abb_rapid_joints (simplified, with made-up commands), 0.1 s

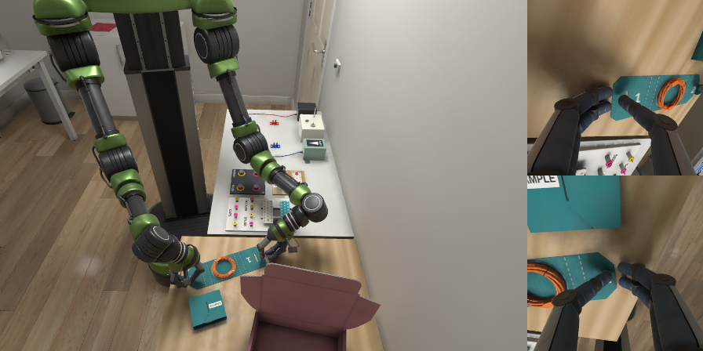R joints -18 36 59 37 -88 101, 639 29 782, 0 -3 -100, 14 -99 3, 8, tips 0 -13 146, 12 12 147, -12 12 147. L joints 24 26 67 64 -105 86, 603 291 785, 6 -40 -91, 13 -90 41, 8, tips 0 13 146, 12 -12 146, -12 -12 147. Torso joints 558. Base. Camera 1163 118 1692, -71 19 -68, 23 97 3
T_ROB_R: MoveAbsJ [-18.2,36.0,58.9,37.4,-87.6,100.7], v10, fine, tool0;
T_ROB_R: g_MoveTo 8.1;
T_ROB_R: Set_thumb [0.0,-13.0,145.5];
T_ROB_R: Set_index [11.5,12.2,146.7];
T_ROB_R: Set_middle [-11.5,12.1,146.7];
T_ROB_L: MoveAbsJ [24.1,26.5,66.7,63.8,-105.4,85.7], v10, fine, tool0;
T_ROB_L: g_MoveTo 7.8;
T_ROB_L: Set_thumb [0.0,13.1,145.6];
T_ROB_L: Set_index [11.5,-11.9,146.5];
T_ROB_L: Set_middle [-11.5,-11.7,146.6];
Set_torso [557.9];
Set_base [0.0,0.0,0.0];

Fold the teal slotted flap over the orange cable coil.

T_ROB_R: MoveAbsJ [-18.6,36.1,57.9,36.3,-87.0,100.6], v50, fine, tool0;
T_ROB_R: g_MoveTo 8.4;
T_ROB_R: Set_thumb [0.0,-13.1,145.9];
T_ROB_R: Set_index [11.5,12.1,147.0];
T_ROB_R: Set_middle [-11.5,11.7,146.2];
T_ROB_L: MoveAbsJ [24.1,26.5,65.3,63.4,-104.7,84.4], v60, fine, tool0;
T_ROB_L: g_MoveTo 8.0;
T_ROB_L: Set_thumb [0.0,13.2,145.8];
T_ROB_L: Set_index [11.5,-12.5,146.9];
T_ROB_L: Set_middle [-11.5,-12.2,147.0];
Set_base [0.1,-0.2,0.0];
